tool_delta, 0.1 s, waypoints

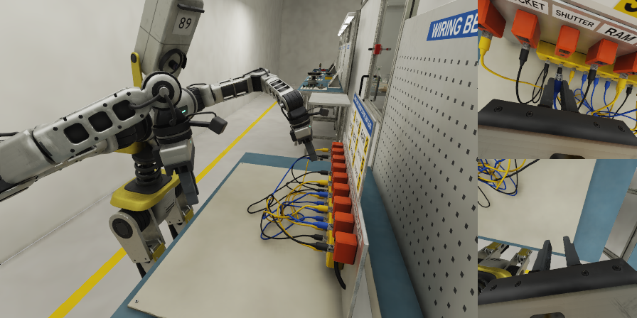R -92 268 464, 19 98 2, 13 -1 -99, 24. L 263 344 863, 41 91 -11, -25 0 -97, 14. Base. Camera 530, 0 38 92, 100 0 0

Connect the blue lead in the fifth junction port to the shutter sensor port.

R501500500501501500500 L512498523497500506486 B500500500
